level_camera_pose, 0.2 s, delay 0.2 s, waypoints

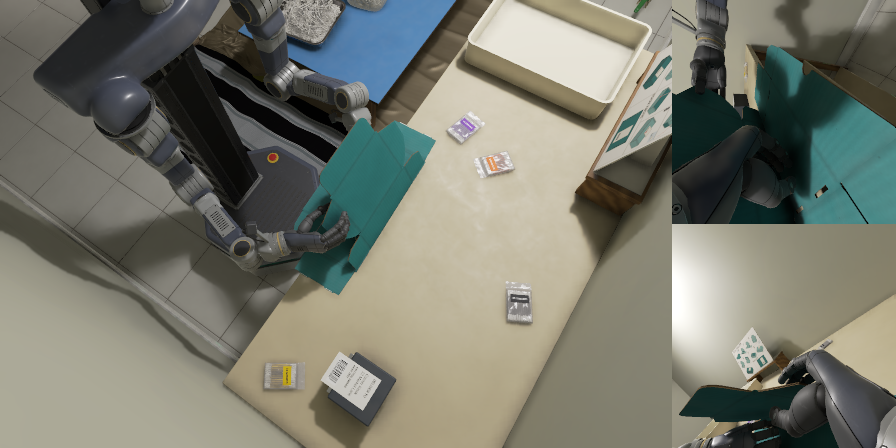R -76 1046 437, 63 5 77, 76 -20 -61, 33, tips 15 24 124, 21 72 125, 4 72 126, -12 72 122, -28 76 109. L 34 1173 585, 62 74 -25, 47 -9 88, 12, tips 15 -32 124, 21 -59 125, 4 -61 125, -13 -62 122, -28 -64 110. Base. Camera 1194, -7 93 36, 100 7 0
R481761359563505577576480439033t500500500i500500500m500500500r500500500l500500500 L509793396562574475547491588012t500500500i500500500m500500500r500500500l500500500 B500500500

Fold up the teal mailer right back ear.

R480762360563505578577479439040t500496500i500502500m500503500r500503500l501498500 L509797397561576477547489588020i503483503m500500501l500499500 B501500500
